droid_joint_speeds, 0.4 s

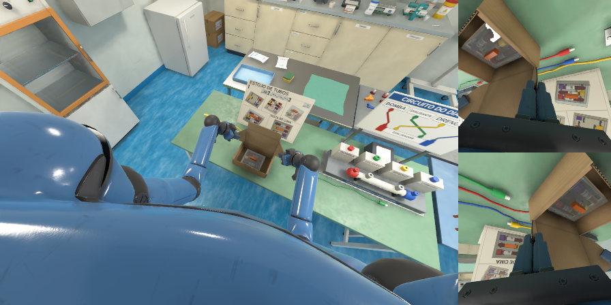R joints -1 0 104 20 -72 -35, 549 -137 970, 51 34 -79, -56 83 -1, 6. L joints 3 12 89 31 -79 -56, 594 131 972, 37 -48 -79, 80 60 1, 6. Torso joints 806. Base. Camera 92 20 1714, 45 15 -88, 31 -95 0

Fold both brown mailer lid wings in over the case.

[-0.38, -0.19, 0.14, -0.68, 0.35, 1.07, 1.00, -0.21, -0.32, 0.35, -0.36, 0.45, 0.81, 1.00, 0.000, 0.000, 0.000, 0.000]
